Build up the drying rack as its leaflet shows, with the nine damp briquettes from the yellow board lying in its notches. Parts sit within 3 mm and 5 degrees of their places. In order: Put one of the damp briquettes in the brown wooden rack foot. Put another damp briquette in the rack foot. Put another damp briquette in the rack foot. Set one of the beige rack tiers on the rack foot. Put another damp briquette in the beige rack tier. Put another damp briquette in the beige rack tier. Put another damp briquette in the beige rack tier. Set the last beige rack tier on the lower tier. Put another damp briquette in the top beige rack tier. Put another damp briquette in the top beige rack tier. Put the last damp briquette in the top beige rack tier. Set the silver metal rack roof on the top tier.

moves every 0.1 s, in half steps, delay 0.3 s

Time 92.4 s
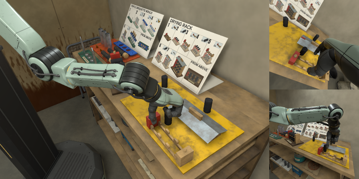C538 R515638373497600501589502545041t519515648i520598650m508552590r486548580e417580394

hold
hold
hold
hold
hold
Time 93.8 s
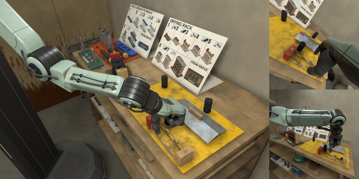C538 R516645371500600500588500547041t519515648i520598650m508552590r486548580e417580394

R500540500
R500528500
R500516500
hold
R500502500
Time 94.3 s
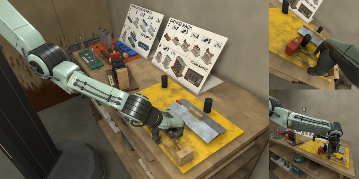C538 R516659371500600500589500547041t519515648i520598650m508552590r486548580e421576392

hold
Rt500502500i500499500
Rt500506500i500495500
Rt500509500i500492500
Rt500511500i500489500
Rt500501500i500496500
Rt501505499i501493499m500500499r500500499
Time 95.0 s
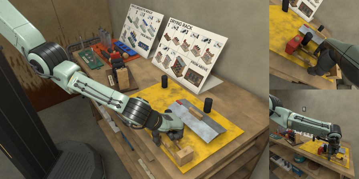C538 R516661371500600500589500546037t519518648i520596650m508552590r486548580e421576392

Rt501512498i502487498m500500496r500500497
Rt502521496i503479495r500500496
Rt501520496i502479495m500500496
Rt502522495i503477495m500500496r500500497
Rm500500496r500500497
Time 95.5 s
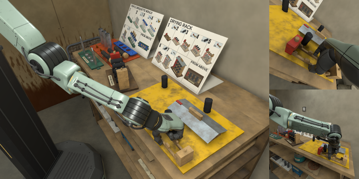C538 R516661371500600500589500546025t520526648i520588650m508552586r486548577e421576392

Rt502522495m500500496r500500497
Rm500500496r500501497
R500496500m500500496r500501497
R499478502
R499452502m500501497r500501497
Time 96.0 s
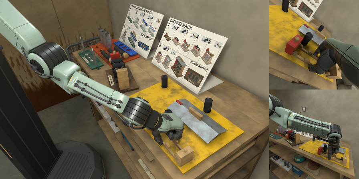C538 R516661371500600500589500546024t520526648i520587650m508552580r486549572e421576392

R498430506
R497420509
R495414513m500501499r500502498
R492406522
R487400529
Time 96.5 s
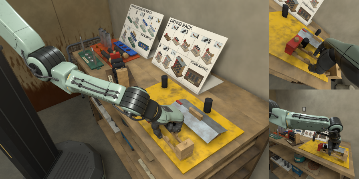C538 R516647372500600500589500546025t520526648i520587650m508553576r486550569e416581395

R480398542
R476398553
R471404566
R467412577
R463426589501500503500
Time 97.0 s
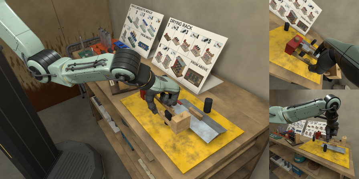C538 R511620382501600499589500546025t520526648i520587650m508554576r486552567e412586400

R459436594501502503500
R455448598501504503500
R453456604502506501500
R453468608502506501500
R453478608501506503500t502522495i502479495
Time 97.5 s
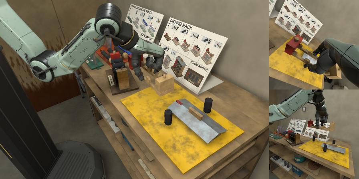C538 R500600406501600499590500544025t520526648i520587650m508554576r486552567e408591410

R451488610501506503500
R450496612502506501500
R450502612502506501500
R451510610502508501500
R451518608501508503500
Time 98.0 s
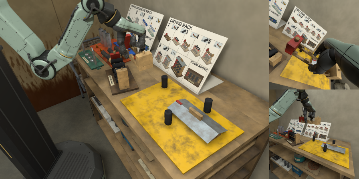C538 R487595436501600499592500538025t520526648i519587650m508554576r486552567e398597424

R452526606501506503500
R453534604502506501500
R454542600503506499500
R456552595501506498500
R460560585500506500500
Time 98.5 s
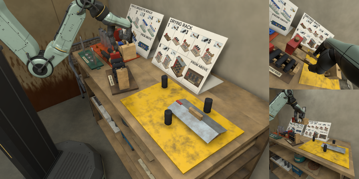C538 R473601466500600499595500531025t520526648i519587650m508554576r486552567e385602435

R469562567502504501500
R479560545502502501500
R489550524502502501500
R495538509
R497526503
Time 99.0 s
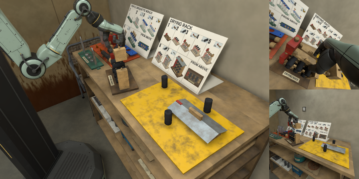C538 R464617488500600499596500527025t520526648i519587650m508554576r486552567e373604437

R498516499
R500512500
R500510500
R500506500
R501502498
